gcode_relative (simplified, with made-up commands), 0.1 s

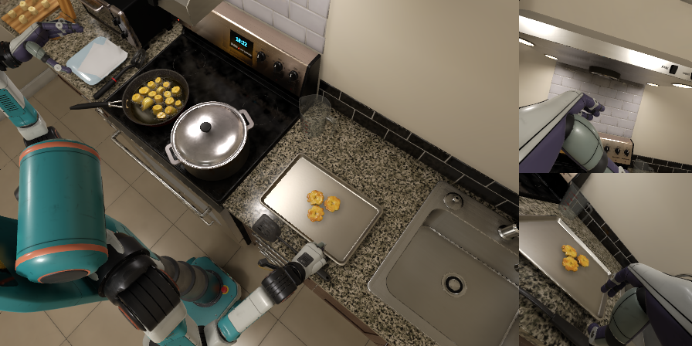R 365 -388 1035, 19 -15 -97, 98 0 19, 54, tips 15 14 122, 24 82 123, 6 83 123, -8 30 74, -18 31 66. L 321 384 1500, 50 -76 -43, -86 -34 -39, 93, tips 15 10 122, 21 -103 119, 4 -105 123, -13 -106 119, -28 -102 98. Camera 183 -440 2108, 26 32 -91, 64 -76 -8

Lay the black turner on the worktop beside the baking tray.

T1 G91 G1 X0.0 Y0.1 Z0.0 A0.0 B0.0 C0.0 S73.7
T1 M100 (thumb) 0.1 -3.5 0.1
T1 M100 (index) 0.0 3.6 -1.0
T1 M100 (middle) 0.0 3.5 0.0
T1 M100 (ring) 0.0 0.4 1.1
T2 G91 G1 X-0.5 Y0.1 Z0.0
